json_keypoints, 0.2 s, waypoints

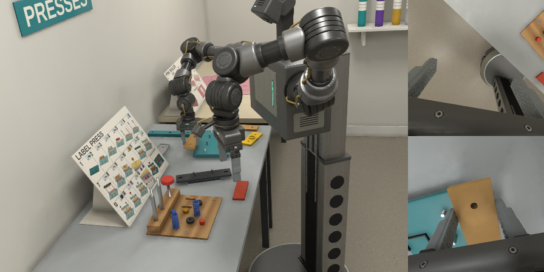R 363 -398 852, 0 0 -100, 89 -46 0, 54. L 414 435 1168, 0 0 -100, 0 -100 0, 110. Base. Camera 695 1442 1759, -19 -88 -43, -96 25 -9
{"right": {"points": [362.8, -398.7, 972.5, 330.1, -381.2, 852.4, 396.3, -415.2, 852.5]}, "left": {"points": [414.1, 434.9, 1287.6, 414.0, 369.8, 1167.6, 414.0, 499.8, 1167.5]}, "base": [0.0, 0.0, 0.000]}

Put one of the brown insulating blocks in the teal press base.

{"right": {"points": [309.6, -426.0, 989.3, 279.9, -411.4, 869.6, 338.0, -439.3, 869.1]}, "left": {"points": [413.4, 434.3, 1287.9, 413.4, 369.3, 1167.9, 413.4, 499.3, 1167.9]}}
